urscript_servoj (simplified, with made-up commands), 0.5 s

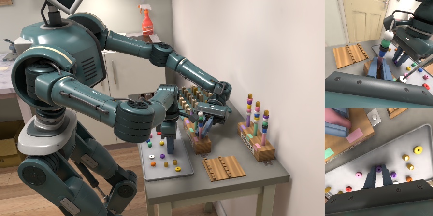R joints 81 35 -102 113 -103 78 -97, 379 -107 817, 0 0 -100, -5 -100 0, 17. L joints 72 7 -97 43 -22 74 -105, 485 -88 865, -44 -83 -34, -88 47 0, 11. Torso joints 363. Base. Camera 423 -1051 1478, -6 88 -47, 100 4 -6
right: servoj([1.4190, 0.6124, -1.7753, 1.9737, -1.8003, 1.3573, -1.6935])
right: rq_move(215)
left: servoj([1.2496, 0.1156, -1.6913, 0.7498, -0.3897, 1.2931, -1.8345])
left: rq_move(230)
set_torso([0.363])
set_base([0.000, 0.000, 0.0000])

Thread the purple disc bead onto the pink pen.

right: servoj([1.4871, 0.6264, -1.7212, 2.0014, -1.7135, 1.4213, -1.7015])
right: rq_move(231)
left: rq_move(254)
